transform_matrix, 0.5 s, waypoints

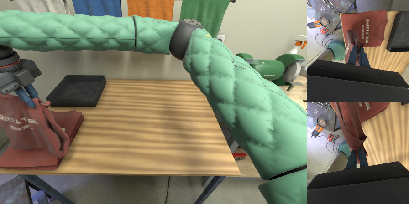R 479 390 1135, 0 0 -100, 96 -27 0, 10. L 533 589 1134, 1 0 -100, 97 -26 1, 10. Base. Head 0 41. Camera 144 10 1433, 75 0 -66, 0 -100 1
right matrix: 0.270 0.963 -0.001 0.479 0.963 -0.270 -0.005 0.390 -0.005 0.000 -1.000 1.135; gripper: 0.010
left matrix: 0.260 0.966 0.009 0.533 0.966 -0.260 -0.003 0.589 -0.001 0.010 -1.000 1.134; gripper: 0.010
base: 0.000 0.000 0.000
head: 0.002 0.716

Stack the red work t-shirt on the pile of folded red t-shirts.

right matrix: -0.013 1.000 -0.003 0.428 1.000 0.013 0.000 0.475 0.000 -0.003 -1.000 1.125; gripper: 0.006
left matrix: -0.017 1.000 0.006 0.426 1.000 0.017 0.001 0.681 0.001 0.006 -1.000 1.124; gripper: 0.005
head: 0.005 0.717
